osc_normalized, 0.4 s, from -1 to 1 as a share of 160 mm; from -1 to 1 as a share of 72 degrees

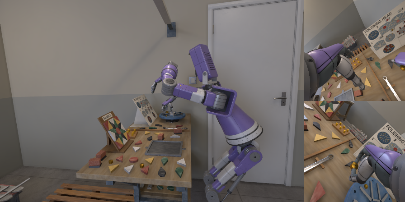R 452 -251 125, 0 -1 -100, 94 33 -1, 10, tips 17 29 107, 18 64 108, 7 44 64, -10 43 57. L 479 -78 343, 0 0 -100, -100 0 0, 96, tips 15 12 123, 21 -106 124, 4 -106 125, -13 -107 122. Base. Camera 228 1347 480, 22 -96 -15, -98 -21 -5

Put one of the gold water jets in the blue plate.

[0.095, -0.406, 0.038, 0.001, -0.005, 0.400, 1.00, 0.000, 0.008, -0.001, -0.001, -0.007, -0.001, 0.000, 0.006, -0.006, 0.000, 0.000, 0.000, 0.000, 0.000, 0.000, 0.000, 0.000, 0.000, -1.00, 0.000, 0.000, 0.000, 0.000, 0.000, 0.000, 0.000, 0.000, 0.000, 0.000, 0.000, 0.000, 0.000, 0.000, 0.000]
